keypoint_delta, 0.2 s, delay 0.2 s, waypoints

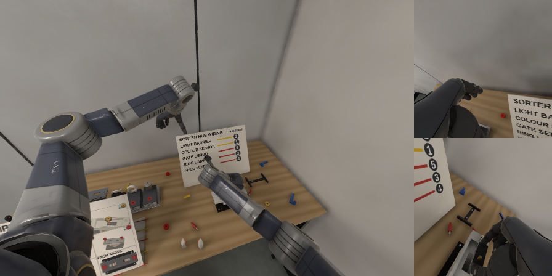R 121 629 435, 5 98 17, 94 -11 33, 22, tips 15 21 124, 15 71 125, 7 45 63, -10 42 56, -22 42 51. L -144 374 564, 11 99 11, 83 -3 -56, 96, tips 15 12 123, 21 -106 124, 4 -106 125, -13 -107 122, -28 -104 102. Base. Camera 756, 0 61 79, 100 0 0

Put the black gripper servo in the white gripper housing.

R498512502517498506489501494t501510498i501491498m500499500r500499501l500500500 L501500500501500500501500500 B501500501
